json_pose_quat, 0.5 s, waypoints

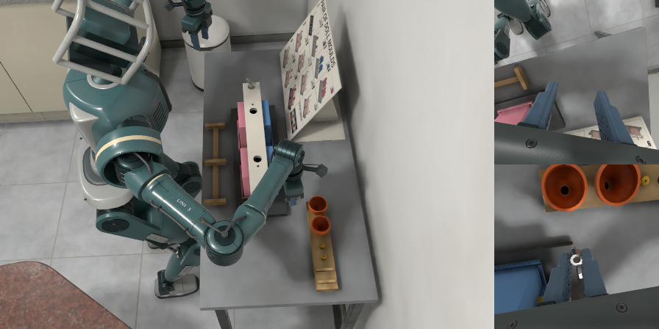R 444 -297 111, 2 -10 -100, -7 -99 10, 14. L 302 278 241, 0 0 -100, 65 76 0, 46. Base. Camera 215 -969 1378, 9 54 -84, 97 -24 -5
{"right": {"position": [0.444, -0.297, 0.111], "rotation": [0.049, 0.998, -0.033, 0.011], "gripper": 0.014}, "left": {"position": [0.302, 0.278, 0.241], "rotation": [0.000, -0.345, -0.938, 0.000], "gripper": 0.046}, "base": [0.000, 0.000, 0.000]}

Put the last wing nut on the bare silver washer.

{"right": {"position": [0.387, -0.273, 0.219], "rotation": [0.032, 0.981, -0.189, -0.001], "gripper": 0.000}, "left": {"position": [0.387, 0.173, 0.218], "rotation": [0.001, -0.345, -0.939, -0.001]}}
